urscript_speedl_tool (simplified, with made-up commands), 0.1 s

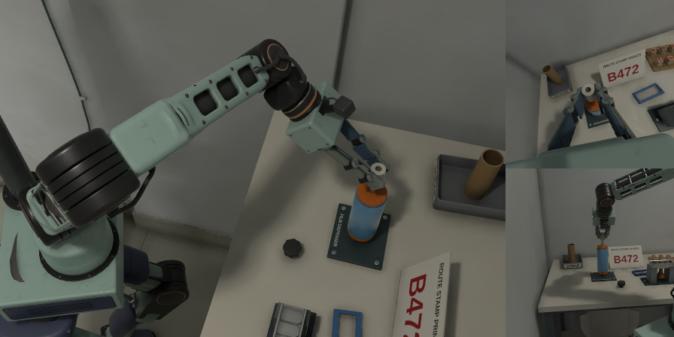R 206 882 596, 69 68 -24, -33 0 -95, 24. Base. Camera 1116, 0 83 56, 100 1 0

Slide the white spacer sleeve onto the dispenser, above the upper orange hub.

speedl(in_tool([0.000, 0.000, 0.000, 0.00, 0.00, 0.00]), a=5)
rq_move(255)
set_base([0.000, 0.000, 0.00])
